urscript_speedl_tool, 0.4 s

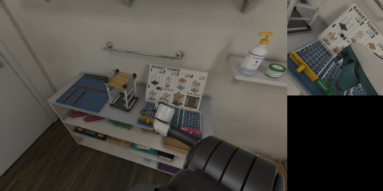R 87 635 529, 4 98 21, -2 -21 98, 28, tips 15 17 124, 15 77 125, 6 43 74, -10 40 66, -21 39 60. Base. Head -43 43. Camera 786, 0 68 73, 100 0 0

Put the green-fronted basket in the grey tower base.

speedl(in_tool([-0.129, -0.055, 0.107, -0.22, -0.09, 0.57]), a=5)
rq_move(181)
set_thumb([0.000, 0.000, 0.000])
set_index([0.000, 0.000, 0.000])
set_middle([0.000, 0.000, 0.000])
set_ring([0.000, 0.000, 0.000])
set_little([0.000, 0.000, 0.000])
set_base([0.000, 0.000, 0.000])
set_head([0.00, 0.00])
